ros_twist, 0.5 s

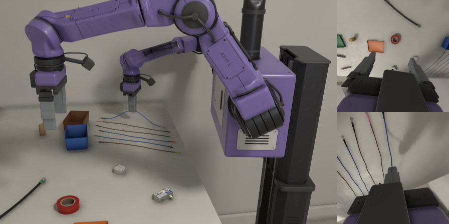R 422 -395 61, 0 -2 -100, -24 -97 2, 1. L 566 218 282, 0 0 -100, 0 -100 0, 94. Base. Camera 309 1093 652, -2 -93 -38, -100 2 2

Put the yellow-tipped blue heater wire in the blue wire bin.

right_twist: {linear: {x: 0.028, y: 0.035, z: 0.163}, angular: {x: 0.02, y: 0.00, z: 0.06}}
right_gripper: {position: 0.000}
left_twist: {linear: {x: 0.000, y: 0.000, z: 0.000}, angular: {x: 0.00, y: 0.00, z: 0.00}}
left_gripper: {position: 0.094}
cmd_vel: {linear: {x: 0.000, y: 0.000}, angular: {z: 0.000}}
